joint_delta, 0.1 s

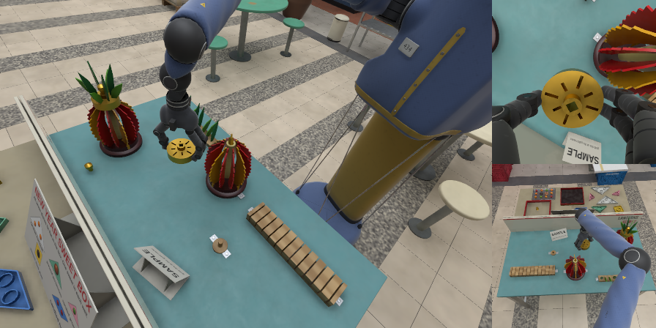R joints 102 17 -118 70 -70 18 3, 945 -110 217, 1 -1 -100, -78 62 -1, 85, tips 0 -57 177, 15 50 178, -15 50 178. Torso joints 795. Base. Camera 1059 447 813, -37 -54 -76, -90 42 13

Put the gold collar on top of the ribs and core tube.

R545518509558478524469485t500514499i500489499m500487499 B500500500
